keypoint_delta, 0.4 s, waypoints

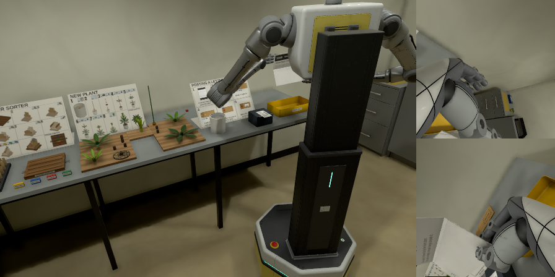R 576 491 1689, -100 -2 -6, -7 39 92, 0, tips 16 33 132, 23 46 133, 6 46 131, -11 52 131. L 395 359 1719, 98 -3 19, 17 -34 -92, 88, tips 10 1 134, 25 -103 136, 7 -103 135, -11 -103 132. Base. Camera 1530, -2 47 88, 100 5 0

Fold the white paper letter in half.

R500501501501497496500501504t490518493i499496498m499493495r500501500 L506522467500498495499501504t500499500i500500500m500499500r500500500 B500500500
